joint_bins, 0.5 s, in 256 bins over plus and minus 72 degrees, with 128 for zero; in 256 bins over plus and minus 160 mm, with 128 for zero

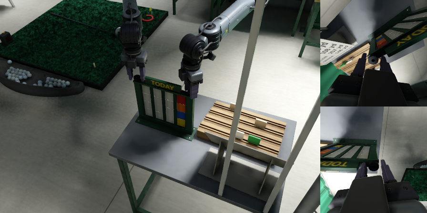R joints -13 9 -33 104 9 -88 12, 294 -91 261, 0 0 -100, 23 -97 0, 42. L joints -19 7 -17 107 -8 -87 -18, 294 150 263, 0 0 -100, -71 -71 0, 42. Torso joints 787. Base. Camera 1054 428 1022, -61 -34 -72, -43 90 -6

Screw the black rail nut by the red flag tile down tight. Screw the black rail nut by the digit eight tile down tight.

128 126 139 127 79 128 64 114 129 128 118 127 177 128 194 113 128 128 128 128
